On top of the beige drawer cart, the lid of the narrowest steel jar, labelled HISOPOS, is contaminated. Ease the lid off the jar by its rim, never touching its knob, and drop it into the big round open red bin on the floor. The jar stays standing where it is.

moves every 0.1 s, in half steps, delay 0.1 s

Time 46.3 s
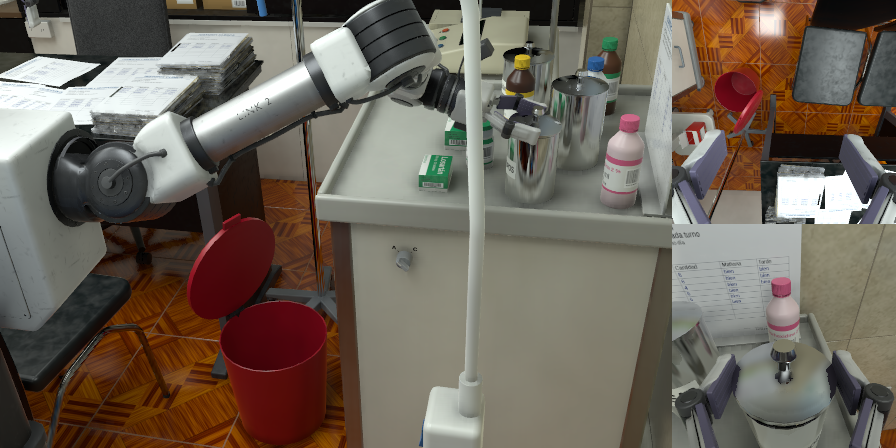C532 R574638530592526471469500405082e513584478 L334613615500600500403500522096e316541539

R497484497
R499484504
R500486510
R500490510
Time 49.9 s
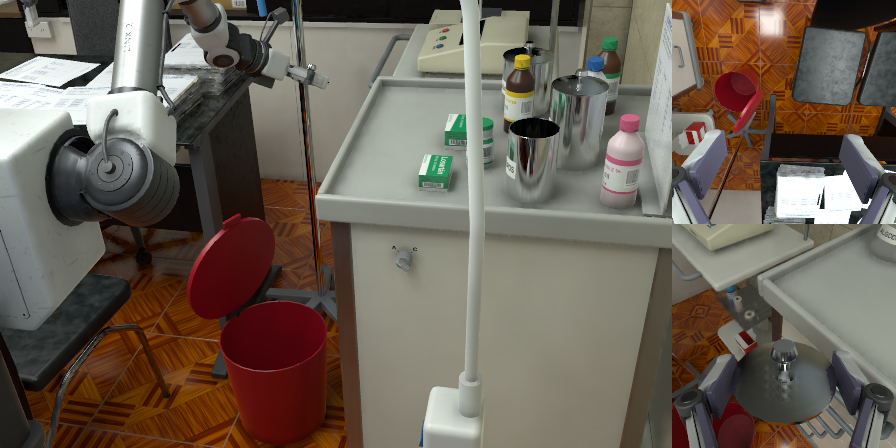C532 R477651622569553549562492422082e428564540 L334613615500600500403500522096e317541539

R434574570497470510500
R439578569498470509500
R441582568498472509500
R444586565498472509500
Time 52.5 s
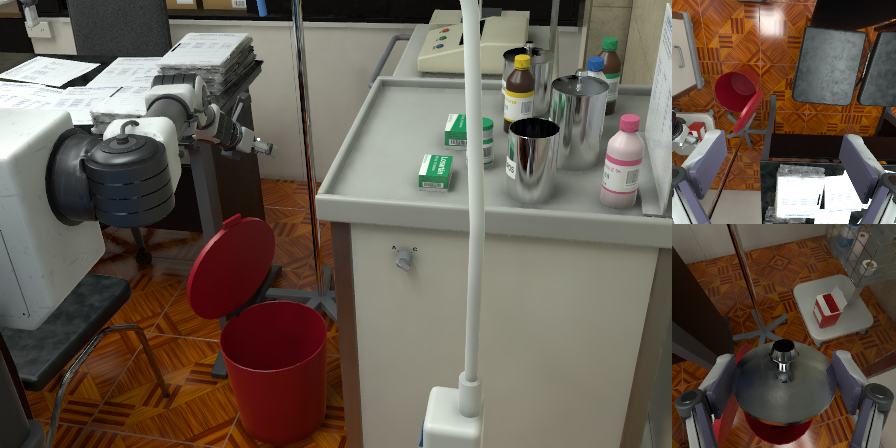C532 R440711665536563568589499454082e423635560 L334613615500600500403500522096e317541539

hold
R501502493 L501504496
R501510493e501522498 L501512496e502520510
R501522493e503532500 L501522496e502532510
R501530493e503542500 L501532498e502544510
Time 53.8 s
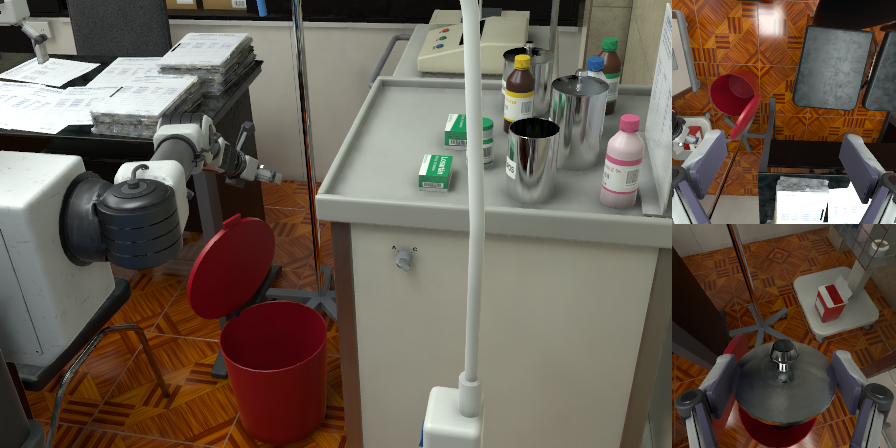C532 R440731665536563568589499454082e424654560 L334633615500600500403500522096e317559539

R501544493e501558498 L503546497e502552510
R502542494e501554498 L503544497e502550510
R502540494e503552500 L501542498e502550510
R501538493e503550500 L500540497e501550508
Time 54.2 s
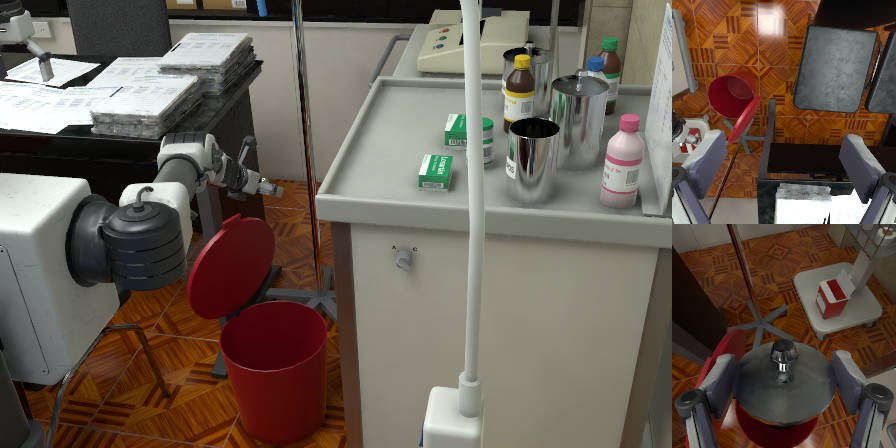C532 R440740665536563568589499454082e424664560 L334642615500600500403500522096e317568539

R499538494e501548498 L500540497e501550508
R499542494e501554498 L501544496e501552508
R501548493e501558498 L501548496e502554510
R501546493e501556498 L501546496e502554510
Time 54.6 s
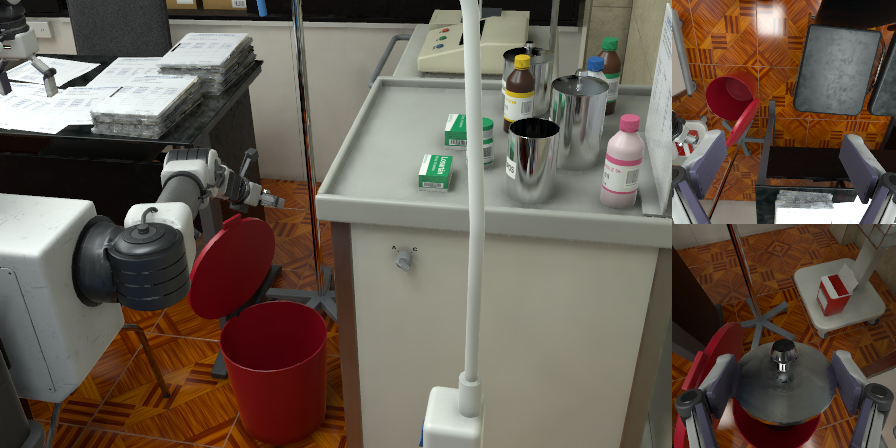C532 R440748665536563568589499454082e424672560 L334650615500600500403500522096e317576539

R501544493e501554498 L500546497e502552510
R499540494e501552498 L500544497e501550508
R499542494e501554498 L500544497e502550510
R499544494e501556498 L501544498e502552510
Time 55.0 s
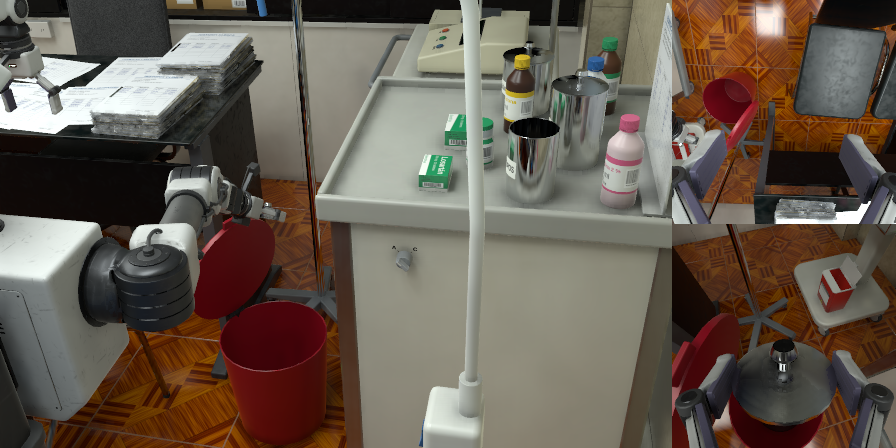C532 R440757665536563568589499453082e424681560 L334660615500600500403500522096e317586539

R502544494e503554500 L501544498e502552510
R502542494e503550500 L503544497e502552507
R502540494e503550500 L501544496e502552507
R499544494e501556498 L501546496e502552507
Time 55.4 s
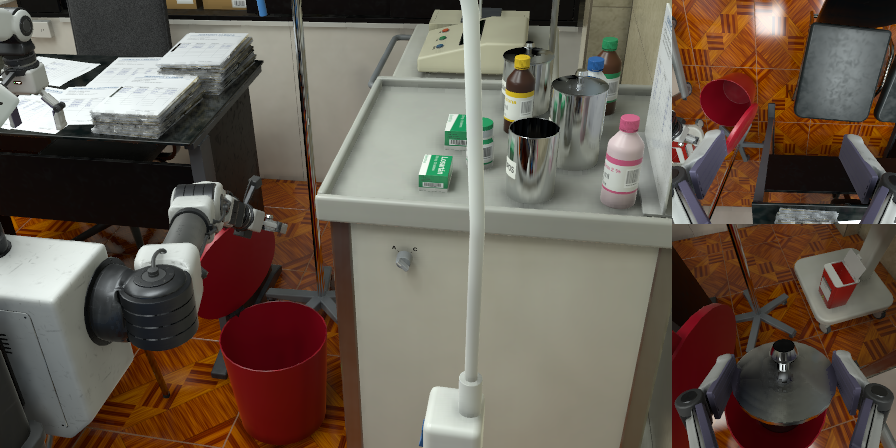C532 R440767665536563568589499454082e424691560 L334668615500600500403500522096e317595540

R499546494e501556498 L500546497e501552508
R499546494e501556498 L501546498e501552508
R501542496e501552498 L501544498e501552508
R501538493e502544501 L500540497e502550507
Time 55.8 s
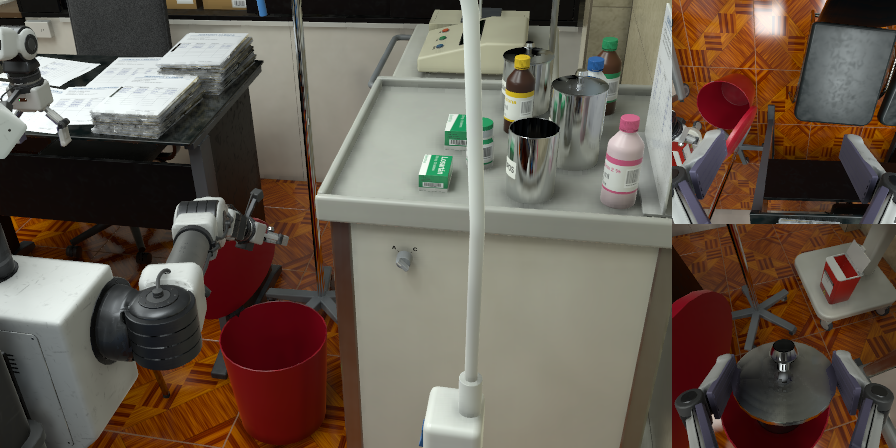C532 R440776665536563568589499454082e424700560 L334678615500600500403500522096e317604540

R501530493e502536501 L500532497e501550506
R499520494e502528501 L500522497e501538506
R499510494 Le502524507
hold
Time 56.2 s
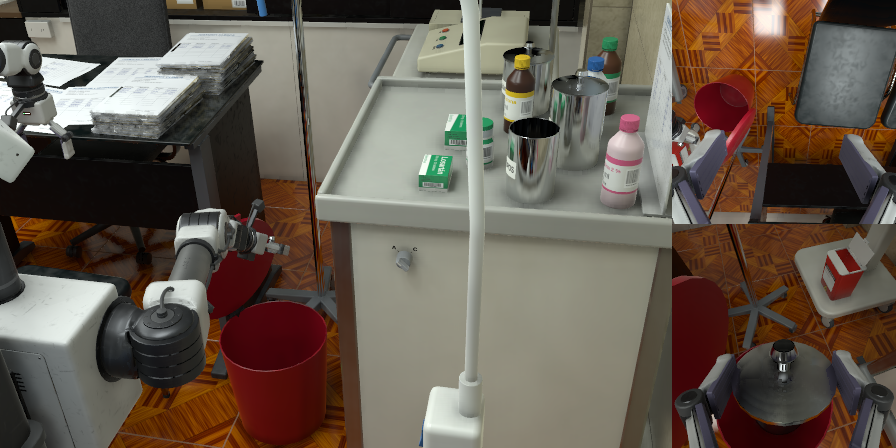C532 R440783665536563568589499454082e423706560 L334685615500600500403500522096e317612539

L501500496
hold
hold
hold
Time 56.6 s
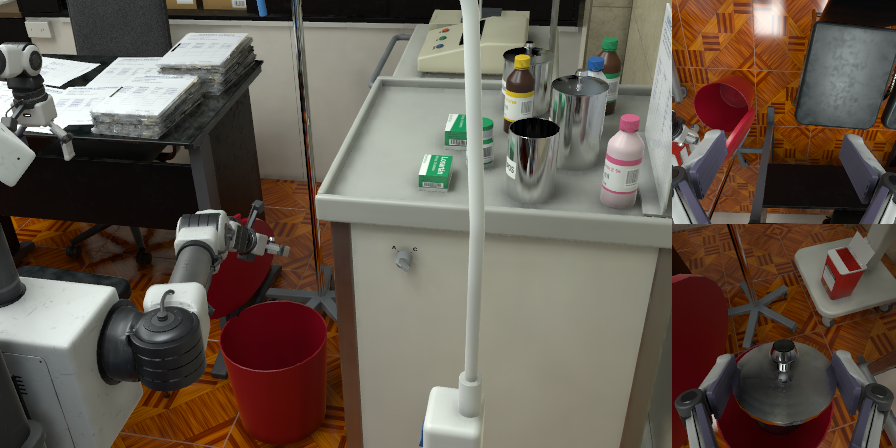C532 R440783665536563568589499454082e423706560 L334685615500600500403500522096e317613539

hold
R501502496 L501502498
R501508496e503520500 L501510498e502516510
R502518494e503528500 L501520498e501526508
R502528494e503536500 L500530497e502538507
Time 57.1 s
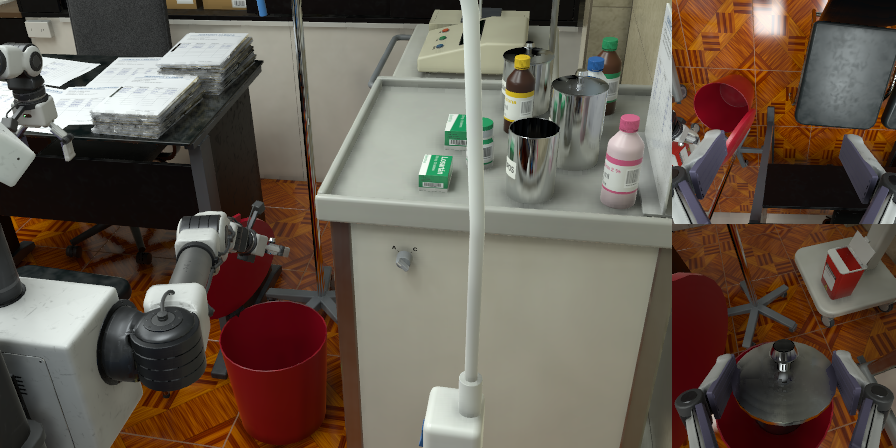C532 R440784665536563568589499454082e423708560 L334686615500600500403500522096e317613539

R501536496e501546498 L500538497e502544507
R499544494e501556498 L500546497e502550507
R499552494e503566497 L501554498e502552510
R499554494e503568497 L501554498e502552510
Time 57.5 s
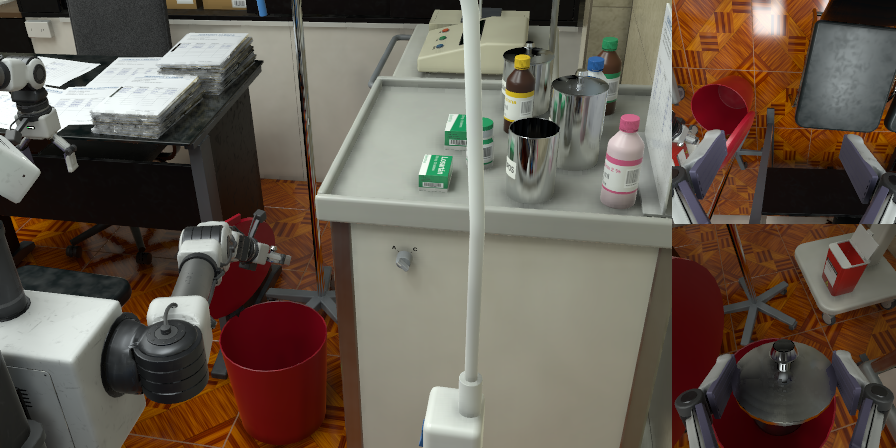C532 R440791665536563568589499453082e424715560 L334693615500600500403500522096e317621539

R501550496e503562497 L500548497e502550507
R501544496e501554498 L501544496e502550507
R501542496e501552498 L501544496e502550507
R499542494e501552498 L501544498e502550507
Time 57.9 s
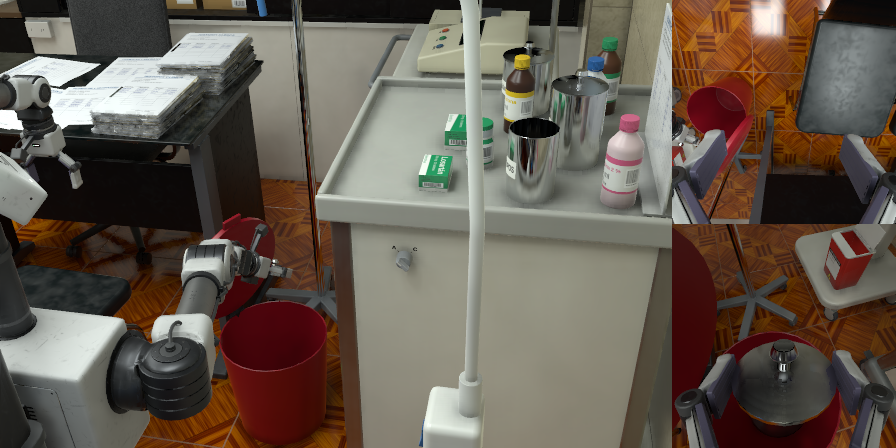C532 R440802665536563568589499454082e424726560 L334703615500600500403500522096e317630540

R499542494e501550498 L501542498e501550508
R501542496e501552498 L500544497e501550508
R501542496e501552498 L500544497e502550507
R501544496e501554498 L500546497e502550507
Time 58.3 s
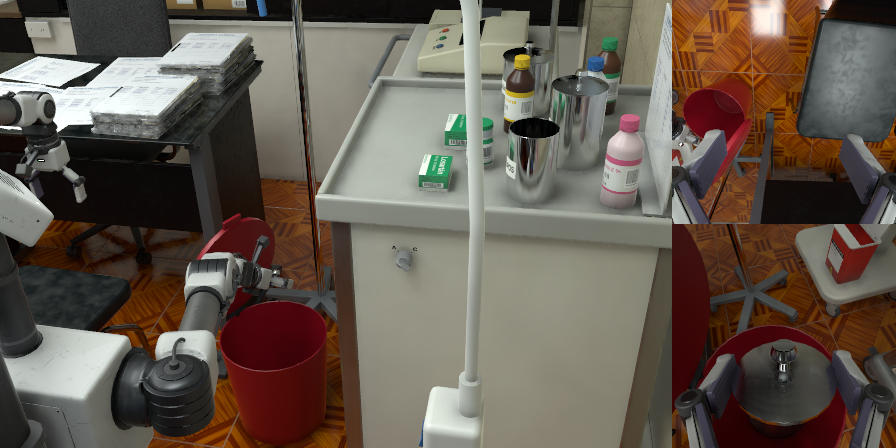C532 R440810665536563568589499454082e424734560 L334712615500600500403500522096e317639540

R499542494e501552498 L501544498e502550507
R499542494e501550498 L501544498e502550507
R501540496e501548498 L501540498e502550507
R501542496e501554498 L500544497e502550507
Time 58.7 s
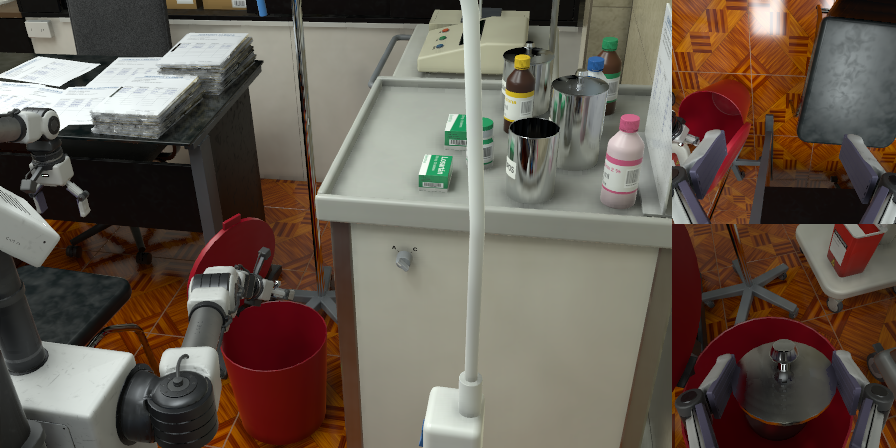C532 R440819665536563568589499454082e424743560 L334721615500600500403500522096e317647540

R501542496e501552498 L500544497e501550506
R501544496e501554498 L500546497e502550507
R501542496e501550498 L501542498e502550507
R501542496e501552498 L501542498e502550507
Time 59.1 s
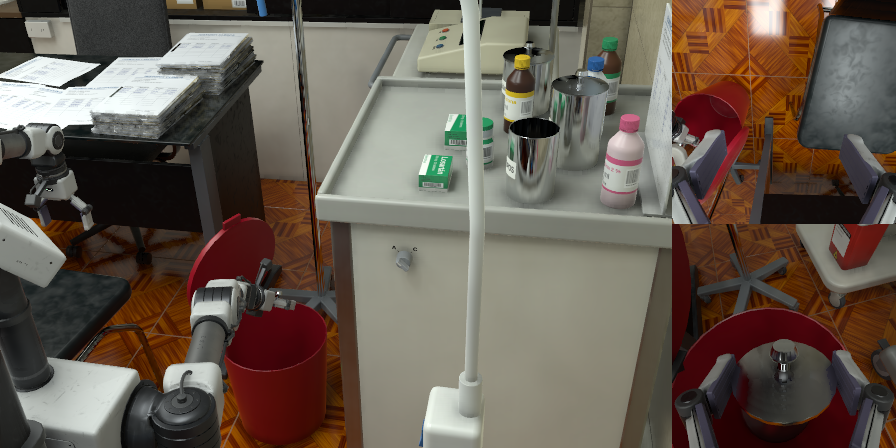C532 R440828665536563568589499454082e424752560 L334730615500600500403500522096e317656540

R498542496e501552498 L501544498e502550507
R498544496e501552498 L500544497e502550507
R500544497e501554498 L500546497e501550506
R501544496e501554498 L500546497e501550506
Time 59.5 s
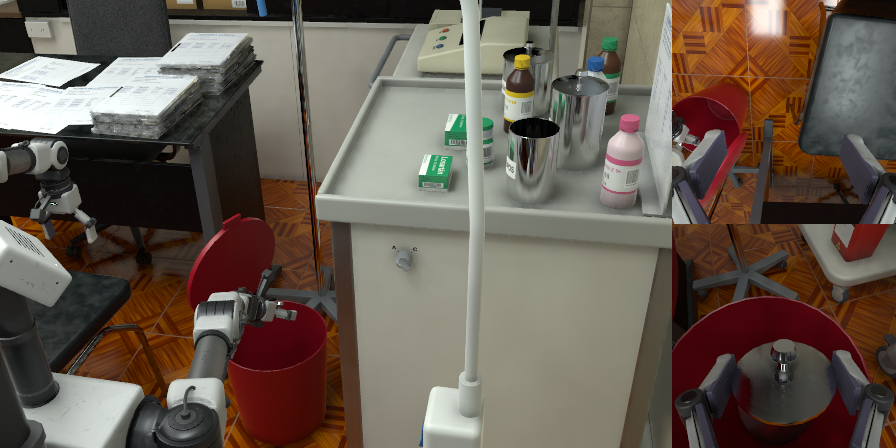C532 R440837665536563568589499454082e424761560 L334739615500600500403500522096e317665540

R501542496e501550498 L501544498e502550507
R501542496e501550498 L501542498e502550507
R501542496e501550498 L501544498e502550507
R501542496e501550498 L500544497e501550506
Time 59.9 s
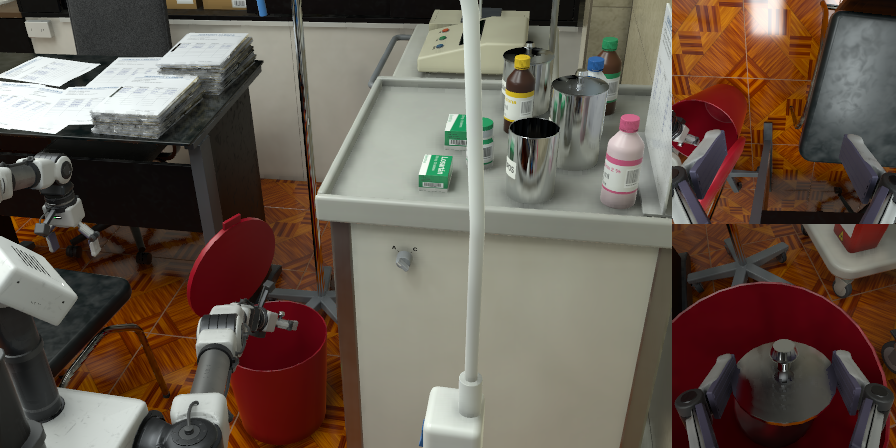C532 R440846665536563568589499454082e424770560 L334748615500600500403500522096e317674540

R500538497e502544501 L500538497e501550506
R500528497e502534501 L500528497e500546503
R500518497e500524500 L501518498e502534504
R501508496 L501510498
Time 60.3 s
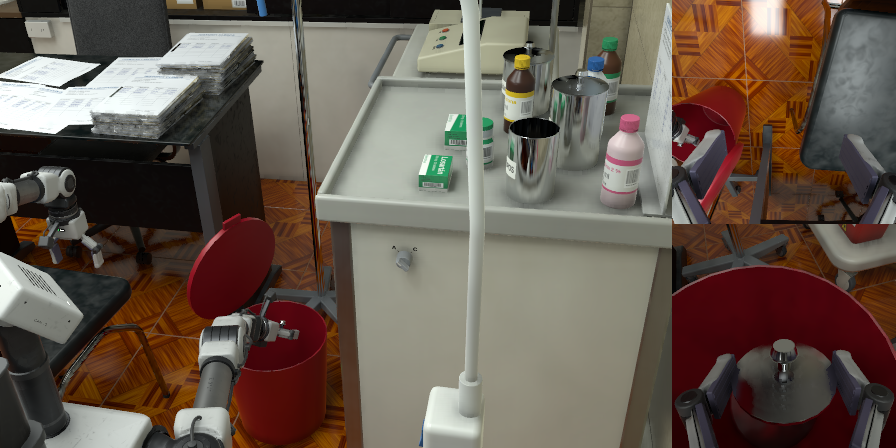C532 R440854665536563568589499454082e424778560 L334756615500600500403500522096e317683539

hold
hold
hold
R500500497500500500514
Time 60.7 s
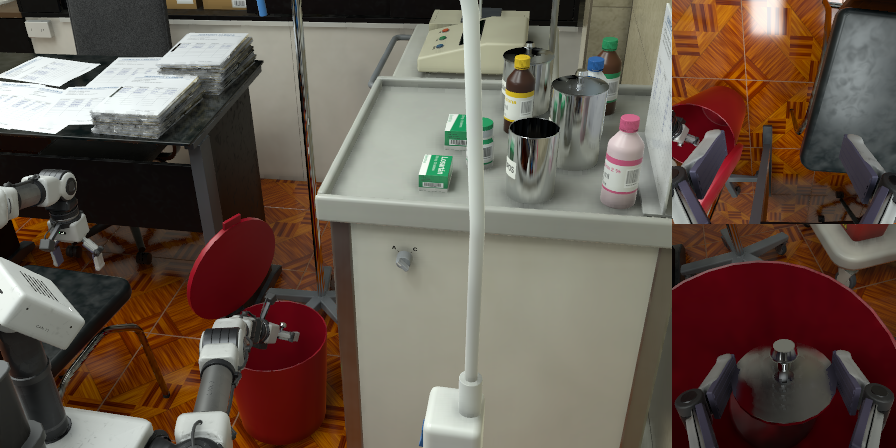C532 R440855665536563568589499454082e424779560 L334757615500600500403500522096e317685539

hold
hold
hold
hold
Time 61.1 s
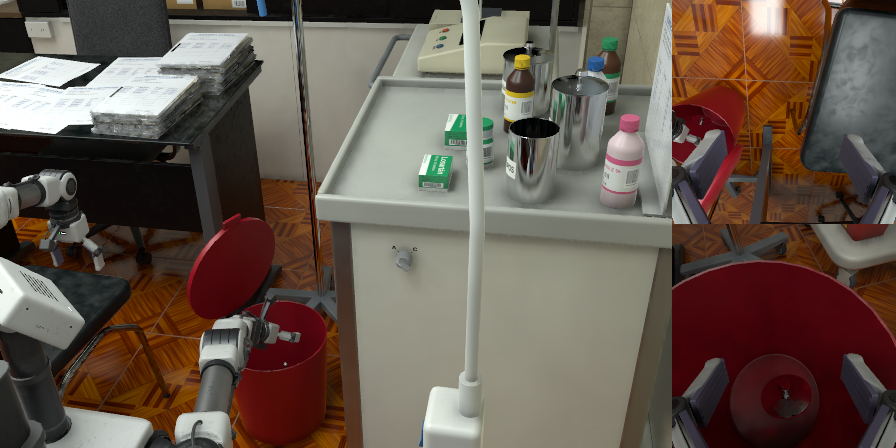C532 R440855665536563568589499453096e424779560 L334757615500600500403500522096e317685539

hold
hold
hold
hold
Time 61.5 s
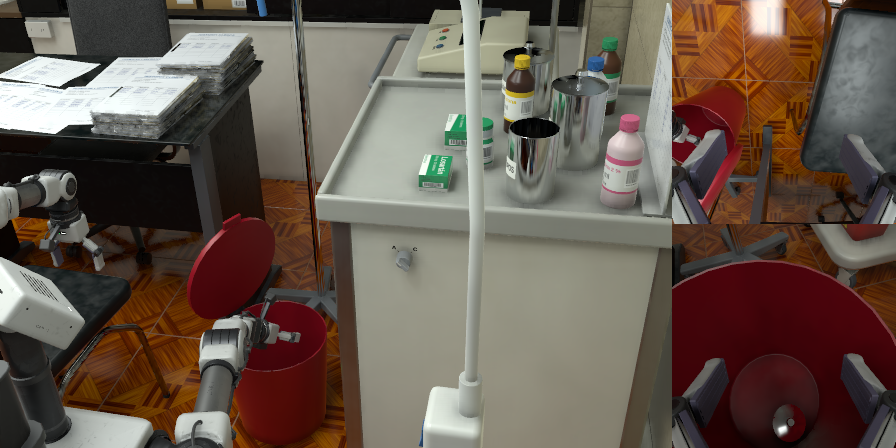C532 R440855665536563568589499454096e424779560 L334757615500600500403500522096e317685539

R498482490
R494456482
R489428476
R486414470
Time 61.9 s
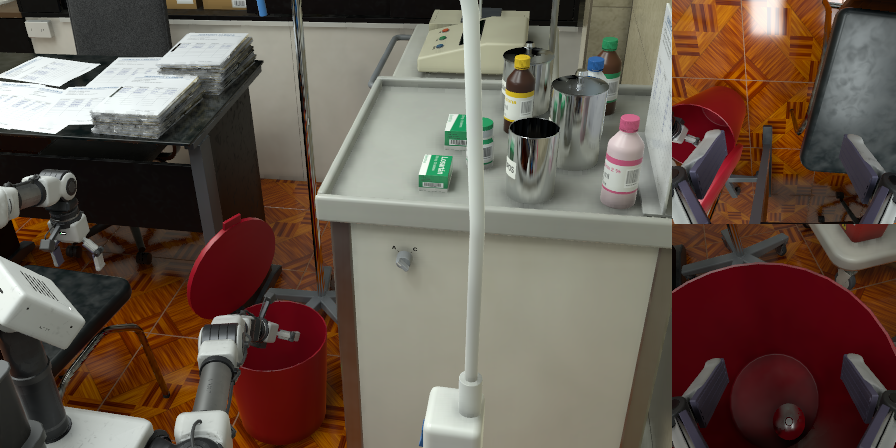C532 R440852664537563568589499454096e423774561 L334757615500600500403500522096e317685539

R485414467
R489426473
R494450479
R496474489
